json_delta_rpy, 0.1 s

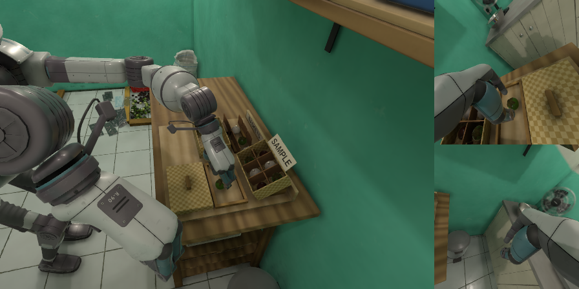R 755 -525 274, 0 0 -100, 86 -50 0, 4, tips 21 40 153, 24 76 154, 9 54 93. L 896 -199 65, 15 10 -98, -51 86 1, 27, tips 21 -25 154, 22 -91 155, 9 -54 93. Base. Camera 826 -681 649, 7 74 -67, 100 -5 6

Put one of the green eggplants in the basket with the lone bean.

{"left": {"position": {"x": 0.0, "y": 0.0, "z": -7.5}}}
